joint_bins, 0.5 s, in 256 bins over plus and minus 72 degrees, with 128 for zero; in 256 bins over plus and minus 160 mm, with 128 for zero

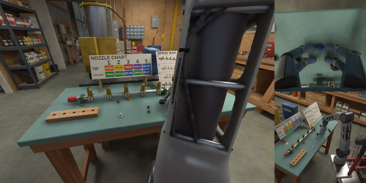R joints 66 8 121 4 47 -123, 506 -392 3, 7 -4 -100, 59 81 1, 20, tips 18 -19 130, 18 18 131, -18 18 130, -18 -18 130. Torso joints 225. Base. Head -47 27. Camera 312 123 366, 61 -65 -46, -73 -68 0

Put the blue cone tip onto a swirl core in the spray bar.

128 128 128 128 128 128 12 128 133 128 128 122 128 128 122 128 128 134 128 128 128 128 128 128 128
